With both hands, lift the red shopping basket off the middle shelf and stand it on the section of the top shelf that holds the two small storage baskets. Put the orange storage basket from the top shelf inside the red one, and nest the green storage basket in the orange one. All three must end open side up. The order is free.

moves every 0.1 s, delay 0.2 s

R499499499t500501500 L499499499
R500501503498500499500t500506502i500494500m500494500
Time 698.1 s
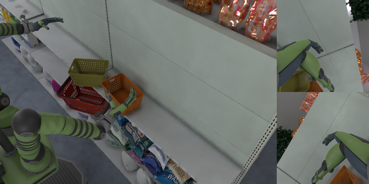C546 R471734482499483598598482498118t515472641i523610644m506610644e391686392 L357713618590489459458491410118t515527641i523390644m506390644e261686536

R502504509494500497500t500511502i500488500m500488500
R504508518488500495500t500511504i500488500m500488500
R507512526483500493500t500512501i500488500m500488500
R508515532479500492500t500509499i500488500m500488500
R509518536477500491500t500505498i500488500m500488500
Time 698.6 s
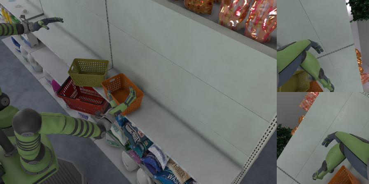C546 R472736485498490599598479500099t515484645i523598644m506598644e392686393 L357713618590489459458491410118t515527641i523390644m506390644e261686536

R509518537476500491500t500505500i500488500m500488500
R508518539476499490500t500506501i500488500m500488500
R509518539475499490500i500490500m500489500
R508518540475499490500t500507499i500495500m500495500
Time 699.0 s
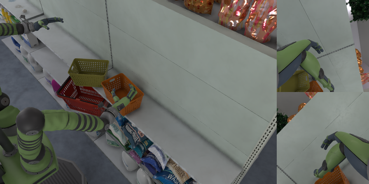C546 R475743496498514599596471506077t515490646i523582644m506582644e395686395 L357713618590489459458490410118t515527641i523390644m506390644e261686536

R509518540475500490500t500507501i500497500m500497500
R508519540476500490500t500510502i500499500
R508518540476500490500t500504501i500496499m500497499
R508519540476500490500t500515502i499489497m500494498
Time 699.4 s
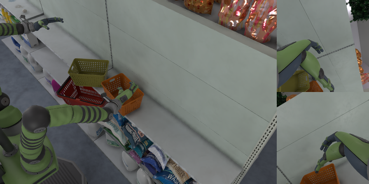C546 R478750508500540592592464516059t515500645i523574644m506574644e400687399 L357713618590489459458490410118t515527641i523390644m506390644e261686536

R508519541475500490500t500503500i500501500m500501500
R508520541475500490500t500501500i500502501m500501501
R507520541476500491500i501506501m500503501
R506519539477499491500
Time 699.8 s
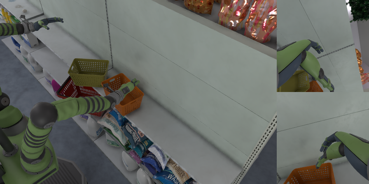C546 R482758520505562578588461525046t515510647i523570643m506572643e405689407 L357713618590489459458490410118t515527641i523390644m506390644e261686536

R506518538478499491500i500502500e498500555
R506517537478499491500e491500561
R506517536479500491500e483501568
R506518537478500491500
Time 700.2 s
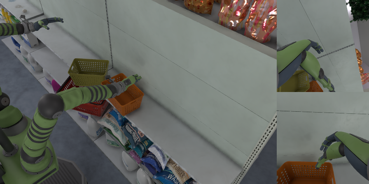C546 R485765532510579561585461536050t515508646i523573643m506573644e406689423 L357713618590489459458490410118t515527641i523390644m506390644e261686536

R506519539478500490500
R506518540478499490500
R506516540478499489500
R505513534481500490500
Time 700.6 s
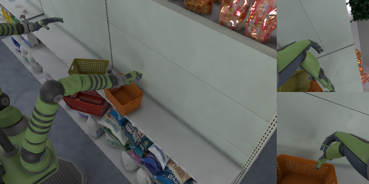C546 R488773542517590541582464545050t515508646i523573643m506573644e398691448 L357713618590489459458490410118t515527641i523390644m506390644e261686535

R504511528484500492500
R503507518489500495500
R502504509494500497500
hold
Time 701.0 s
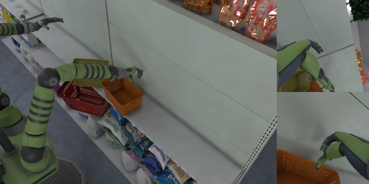C546 R490778552525594522578467553050t515508646i523573643m506573644e387700471 L356713618590489459458490410118t515527641i523390644m506390644e261686535

hold
hold
hold
hold
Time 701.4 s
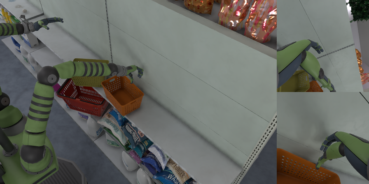C546 R490778554527595519577468554050t515508646i523573643m506573644e386701474 L356713618590489459458490410118t515527641i523390644m506390644e261686535

R500499498
R500498497
R500498496
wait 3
R496508500i500499500m500499500
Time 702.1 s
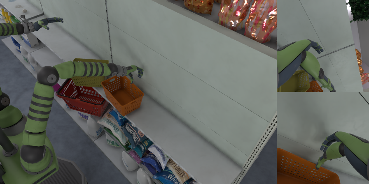C546 R491778553527595519578467554050t515508646i523573643m506573644e386701474 L356713618590489459458490410118t515527641i523390644m506390644e261686535

R491517501500499500500t500504500i500496500m500495500
R489527502
R489532501t500504500i500496500m500495500
R493534500500499500500t500504500i500496500m500495500
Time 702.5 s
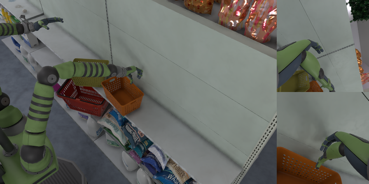C546 R489782554527595519577468555044t515511646i523570643m506569644e386701474 L356713618590489459458490410118t515527641i523390644m506390644e261686535

R496534499t500505500i500496500m500495500
R498531499t500505500i500496500m500495500
R499527498t499505500i500496500m500495500
R499519499t499505500i500496500m500495500
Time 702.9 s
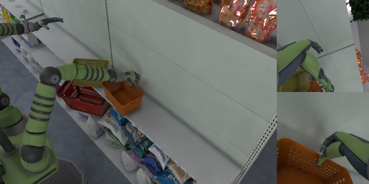C546 R487793554527595519577468555033t515516647i523565643m506563644e389703475 L356713618590489459458490410118t515527641i523390644m506390644e261686535

Rt500505500i500496500m500495500
Rt500505500i500496500m500495500
Rt500505500i500496500m500495500
Rt500501500i500496500m500495500
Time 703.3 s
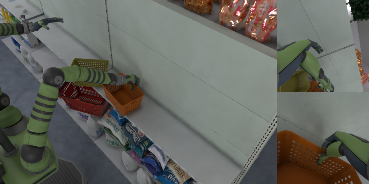C546 R487798554526595519577468555021t515522647i523560643m506556644e391704475 L356713618590489459458490410118t515527641i523390644m506390644e261686535

Rt500499500i500496500m500495500
Ri500496500m500495500
Ri500496500m500495500
Ri500496500m500495500
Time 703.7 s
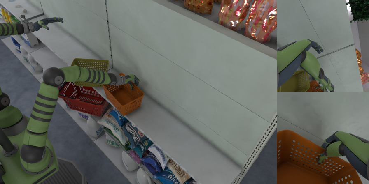C546 R487798554526595519577468555014t515523647i523555643m506550644e391704475 L356713618590489459458490410118t515527641i523390644m506390644e261686535

Ri500496500m500496500
Ri500496500
Ri500496500
Ri500496500
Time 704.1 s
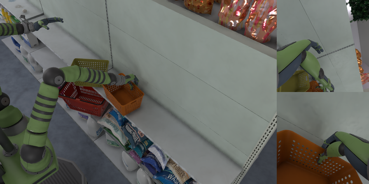C546 R487798554526595519577468555009t515523647i523550644m506545644e391704475 L356713618590489459458490410118t515527641i523390644m506390644e261686535

Rt500502500i499500500
Rt501508501i499498499m500498499
Rt500505500i500498500m501500500
R500497498t500500499i501501500
R502488497499500502500t500505500i500498499m500497499
R506479494498500504500t501512500i498494497m499495497
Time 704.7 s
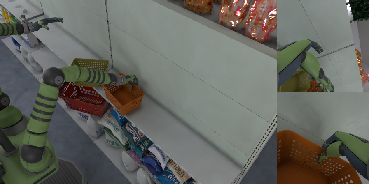C546 R487798554526595519577468555003t515527647i522546643m506545644e391704475 L356713618590489459458490410118t515527641i523390644m506390644e261686535

R518474485496499505500t501516499i498492496m499494496
R530476473496498506500t501514499
R541483462496497505500t501515499i498491496m499492497
R548489455497497505500t500514499m499493497
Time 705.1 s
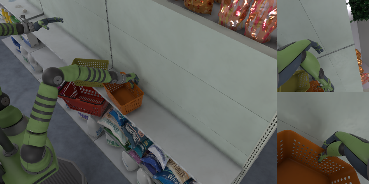C546 R489793552523596517578472556000t515530647i522546643m506544643e393703473 L356713618590489459458490410118t515527641i523390644m506390644e261686535

R550493452498496503500i498490495
R551495451499496502500
R551497450500496501500
R552498450500496500500e545508459
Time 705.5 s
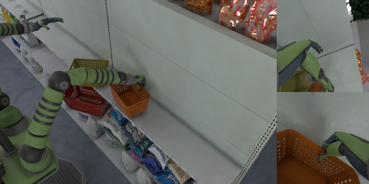C546 R503790539518597514577477560000t515530647i523546643m506544644e407702461 L356713618590489459458490410118t515527641i523390644m506390644e261686535

R551499450500496500500
R550501451
R545507455500497500500
R538514462
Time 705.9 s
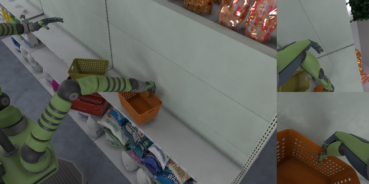C546 R519790524517597514574478563000t515530647i523545643m506544644e420704448 L357713618590489459458491410118t515527641i523390644m506390644e261686535

R526521473501498501500
R515523484
R506517493
R501509497500500500500
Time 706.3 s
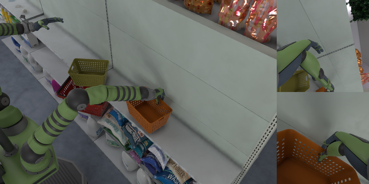C546 R530794513517597515573478565000t515530647i523545643m506544644e429710440 L357713618590489459458490410118t515527641i523390644m506390644e261686535

hold
R499500499
hold
hold
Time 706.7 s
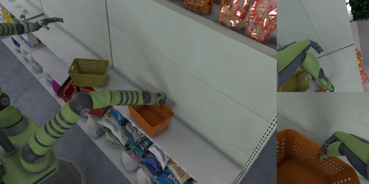C546 R531798512517597515572477565000t515530647i523545643m506544644e431711439 L357713618590489459458490410118t515527641i523390644m506390644e261686535

hold
Rt500511499i498493497m500495497
R499498499t500504500i499498499m500498499
Rt500499500i500501500m500501500
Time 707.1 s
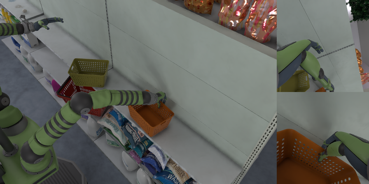C546 R531798512517597515573477565000t515530647i523545643m506544644e431711439 L357713618590489459458491410118t515527641i523390644m506390644e261686535

R500497499t500499500i500501500m500501500
R500497499t500499501i500502500m500502500
R500495499t500498500i500502499m500502499
R499485499501500498500t500494500i500507499m500507499
R499473498502500497500t500488500i500513501m500516500
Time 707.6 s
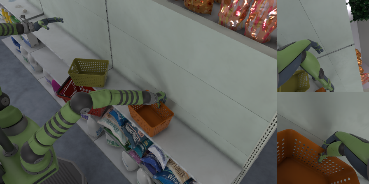C546 R531797512516597515573478565005t515527647i523548643m506546644e430711439 L357713618590489459458490410118t515527641i523390644m506390644e261686535

R498460498504499496500t500484499i500518501m500520500
R495452501505499495500t500483499i500518501m500518500
R485452510505498495500t500490499m500512500
R473459521504496496500t500497499
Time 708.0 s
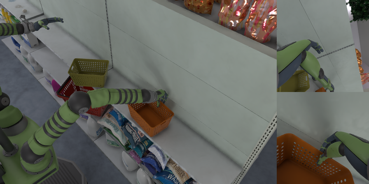C546 R531789512519597518572474565037t515513647i523564643m506565644e428707436 L357713618590489459458491410118t515527641i523390644m506390644e261686535

R460473532503493497500t500501500i500502500
R451485540502492498500
R445495545501491499500t500501500
R443498547500491500500
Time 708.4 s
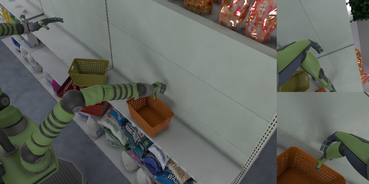C546 R525778517523595522568468566051t515507646i523573644m506573644e423702435 L357713618590489459458491410118t515527641i523390644m506390644e261686535

R443500548500490500500
R443500548500490500500
R442501548500490500500
R442500548500490500500
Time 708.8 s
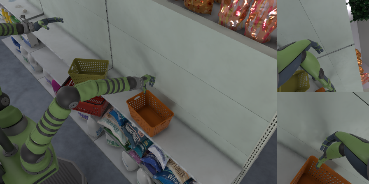C546 R506777534521595525560467573050t515508646i523573644m506574644e416698439 L357713618590489459458490410118t515527641i523390644m506390644e261686535

R442500548500491500500
R443500548500490500500
R443500548500490501500
R443500548500490501500
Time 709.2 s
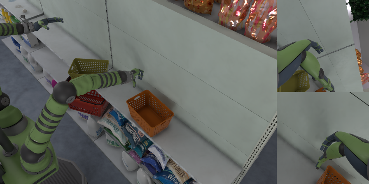C546 R491778547519595527553467578050t515508646i523573644m506574644e412697444 L357713618590489459458490410118t515527641i523390644m506390644e261686535

R443500548501490500500
R443500548501491500500
R443500547501491500500
R443499548500491500500
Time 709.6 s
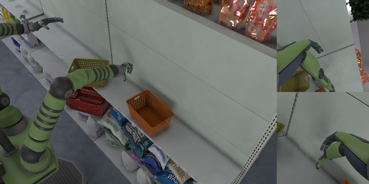C546 R472778565515595529544468584050t515508646i523573644m506574644e406697453 L356713618590489459458490410118t515527641i523390644m506390644e261686535

R443500548500490500500e478507532
R443500548500490500500
R444500547500490500500
R443500547500490500500
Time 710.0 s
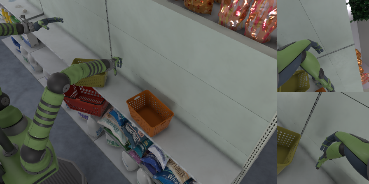C546 R454778581512595530535468588050t515508646i523573644m506574644e400699463 L356713618590489459458490410118t515527641i523390644m506390644e261686535

R443500547501490500500
R443500548501491500500
R443500548501491500500
R443500548500491500500
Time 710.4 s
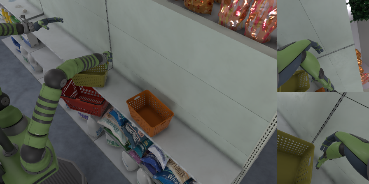C546 R437778596509595531526468591050t515508646i523573644m506574644e393703473 L356713618590489459458490410118t515527641i523390644m506390644e261686535

R445500546500491500500
R448500543500491500500
R456499536501492500500
R465499528501494500500
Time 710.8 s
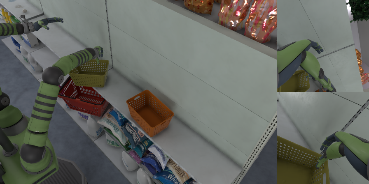C546 R420779612506595531517468593050t515508646i523573644m506574644e386710484 L356713618590489459458490410118t515527641i523390644m506390644e261686535

R478499517
R488499509
hold
hold
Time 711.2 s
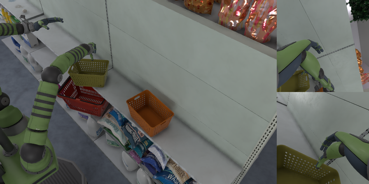C546 R410779621504595532511468594050t515508646i523573644m506574644e383714489 L356713618590489459458490410118t515527641i523390644m506390644e261686535

hold
R500499498
R500500497t500503500i500497500m500497500
R498507496500499500500t500505500i500495500m500495500
R496516494t500505500i500495500m500495500
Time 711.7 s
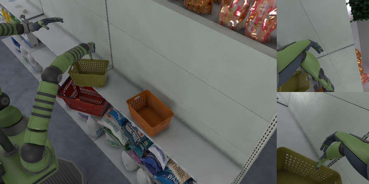C546 R409779622504595532511468594050t515509646i523573644m506573644e383714489 L356713618590489459458490410118t515527641i523390644m506390644e261686535

R495525494t500505500i500495500m500495500
R495530494t500505500i500495500m500495500
R496532496t500505500i500495500m500495500
R498532497t500505500i500495500m500495500
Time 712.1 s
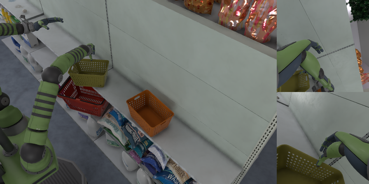C546 R408784620504595532510468594035t515516647i523567644m506567644e384715489 L356713618590489459458490410118t515527641i523390644m506390644e261686535

R500529498t500505500i500495500m500495500
R500526498t500505500i500495500m500495500
R499517498t500505500i500495500m500495500
Rt500505500i500495500m500495500
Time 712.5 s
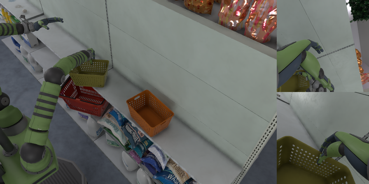C546 R407794620504595532510468594022t515523647i523560644m506560644e387717490 L356713618590489459458490410118t515527641i523390644m506390644e261686535

Rt500505500i500495500m500495500
R500500499t500504500i500495500m500495500
Rt500504500i500495500m500495500
Rt499504499i500495500m500495500
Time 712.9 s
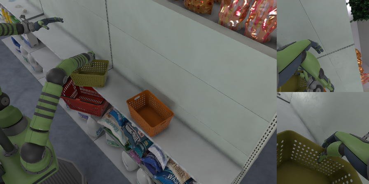C546 R407798620504595532510468594010t515529647i523554644m506554644e388718491 L356713618590489459458490410118t515527641i523390644m506390644e261686535

Rt499499500i500495500m500495500
Ri500495500m500495500
Rt501506500i499497498m500499499
Rt501515499i498495497m500499498
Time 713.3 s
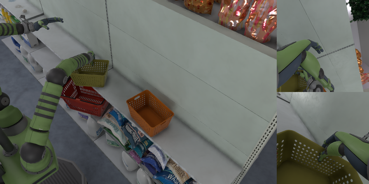C546 R407798620504595532510468594003t515530646i523548644m506548644e388718491 L356713618590489459458490410118t515527641i523390644m506390644e261686535

Rt502521498i498493496m500498497
Rt502518498m500496497
Ri498490495m500493497
Ri498489495
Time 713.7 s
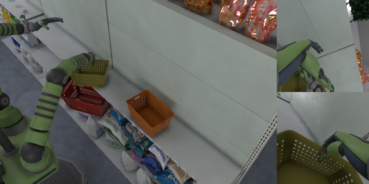C546 R407798620504595532510468594000t515534646i523548644m506549644e388718491 L356713618590489459458490410118t515527641i523390644m506390644e261686535

hold
hold
R503487497498501501500
R507476494496503501500
R519465485494505501500e479486495
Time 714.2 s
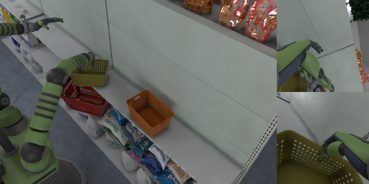C546 R407798620504595532510468594000t515533646i524547644m506548644e388718491 L356713618590489459458490410118t515527641i523390644m506390644e261686535

R532462475493507501500
R544464465493509501500
R551467459495510501500
R554470455496510500500
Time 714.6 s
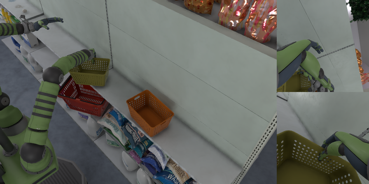C546 R413789615504596526515474595000t515534646i524548644m506548644e383713488 L356713618590489459458490410118t515527641i523390644m506390644e261686535

R555471454498510500500
R555473453499510500500
R555473453499510500500
R555473453499510500500
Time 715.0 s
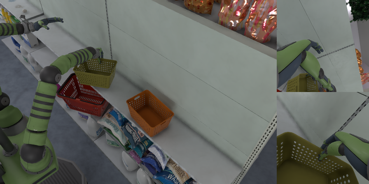C546 R429780602506597522526477594000t515534646i524548644m506548644e386705479 L356713618590489459458490410118t515527641i523390644m506390644e261686535

R555473452499510500500
R555473452499510500500
R555473452500510500500e510487476
R555474452500510500500e510489478
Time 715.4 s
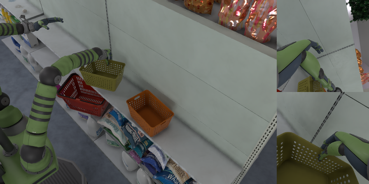C546 R446772587508597521535477591000t515534646i524548644m506548644e390700470 L356713618590489459458490410118t515527641i523390644m506390644e261686535

R555475452500510500500e510491479
R556477451499510500500e512493480
R556479451499510500500e513494481
R556482450499510500500e514496482
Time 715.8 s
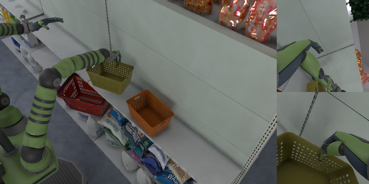C546 R461765575510597521544477587000t515534646i524548644m506548644e392697464 L356713618590489459458490410118t515527641i523390644m506390644e261686535

R556486449499510500500e515497483
R556489449499511500500e516499484
R557492449499511500500t503516499e518500486
R557495448500511500500e519502487
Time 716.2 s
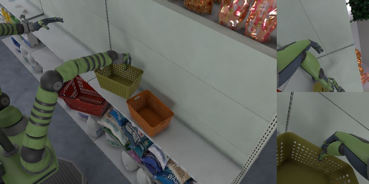C546 R480759558513597519554477581000t515534646i524548644m506548644e397695457 L356713618590489459458490410118t515527641i523390644m506390644e261686535

R557497448500511500500e519504488
R557499448500511500500e520505489
R556499448500511500500e521507491
R556499448500511500500e522508491
